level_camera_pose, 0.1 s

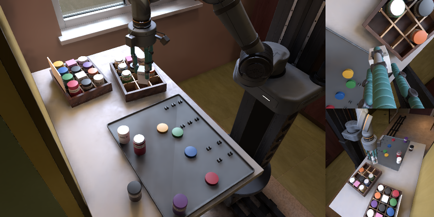R -64 615 811, 1 100 0, -34 1 94, 50. Camera 779, 1 72 70, 100 -2 0
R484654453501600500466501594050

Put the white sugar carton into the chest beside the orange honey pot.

R482654461500600500451500587046
